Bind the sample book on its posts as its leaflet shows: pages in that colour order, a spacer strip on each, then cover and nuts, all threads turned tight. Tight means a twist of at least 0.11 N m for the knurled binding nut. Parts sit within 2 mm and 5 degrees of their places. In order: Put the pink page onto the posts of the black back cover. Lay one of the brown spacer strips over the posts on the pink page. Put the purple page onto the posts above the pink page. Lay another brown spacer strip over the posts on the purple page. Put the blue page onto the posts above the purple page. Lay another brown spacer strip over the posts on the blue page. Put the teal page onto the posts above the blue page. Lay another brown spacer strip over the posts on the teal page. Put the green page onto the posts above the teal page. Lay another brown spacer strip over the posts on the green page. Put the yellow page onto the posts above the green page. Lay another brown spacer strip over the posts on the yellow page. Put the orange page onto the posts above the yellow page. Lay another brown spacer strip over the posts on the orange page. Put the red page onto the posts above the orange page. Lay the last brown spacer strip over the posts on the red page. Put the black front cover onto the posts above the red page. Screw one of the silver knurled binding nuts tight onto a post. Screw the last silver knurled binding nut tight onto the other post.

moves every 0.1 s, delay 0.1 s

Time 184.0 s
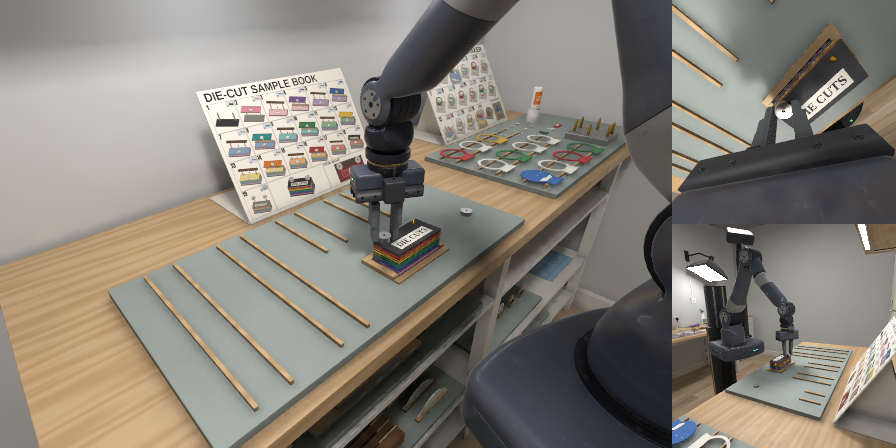C530 R519590390500600499600500510024e552465349

R501501501501552501500
R501501501500552500500
R501501501500552500500
R501501500501552500500
R501501499501553501500
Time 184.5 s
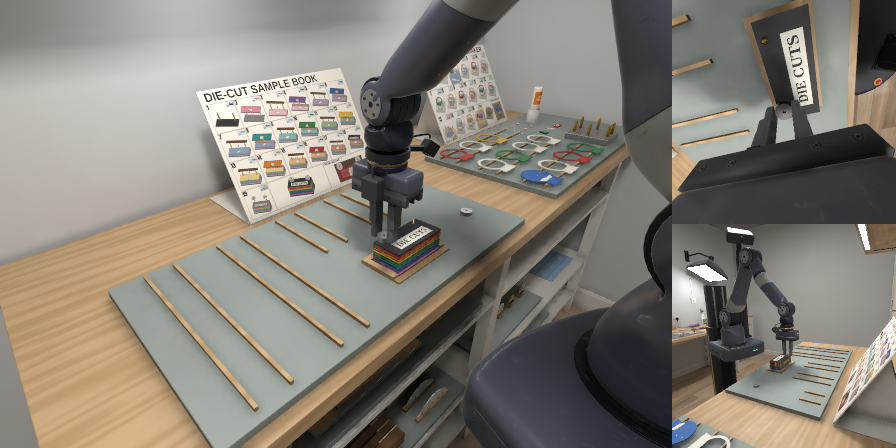C530 R520590390500600500564500423023e552465349

R501501500500553501500
R501500500499554501500
R501500500500550500500
R501500500500532500500
hold
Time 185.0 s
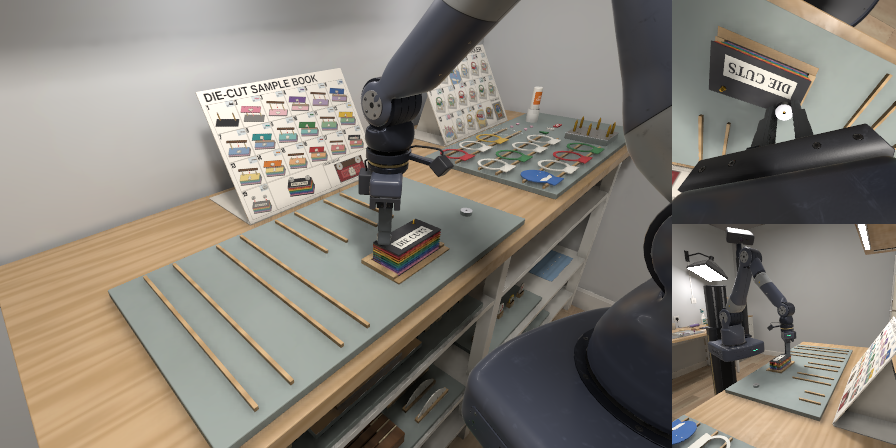C530 R520590390500600500478500402023e552465349

hold
hold
R500500500501511500500
R500500500501520500500
R501500500500516500500
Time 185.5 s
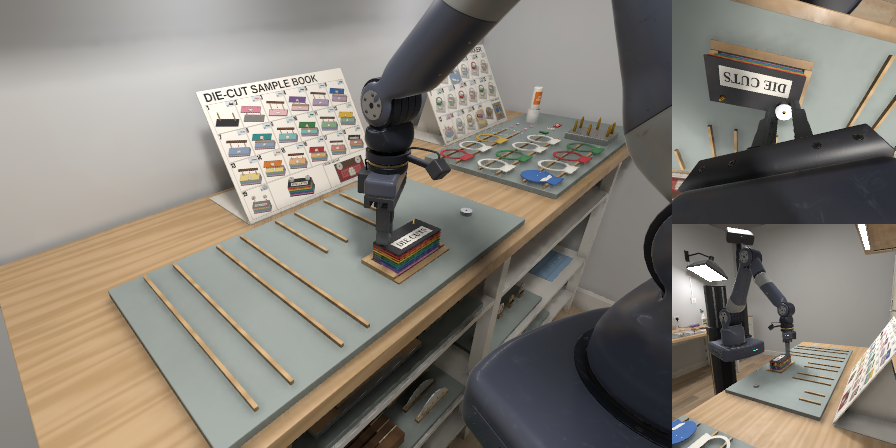C530 R520590390500600500468500405023e552465349

hold
hold
R501500500500502500511
hold
hold
